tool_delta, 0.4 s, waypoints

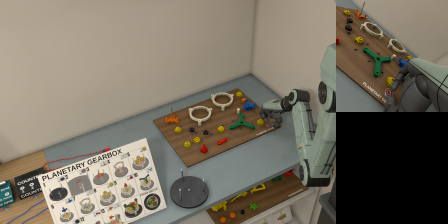R 392 1230 1355, -1 100 2, -51 -2 86, 5, tips 22 38 129, 25 71 130, 8 54 76, -14 52 68. Base. Camera 1271, -5 64 77, 100 8 0

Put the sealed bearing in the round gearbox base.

R639477478501502453495t502515493i503486493m500500500r500500500 B500500500
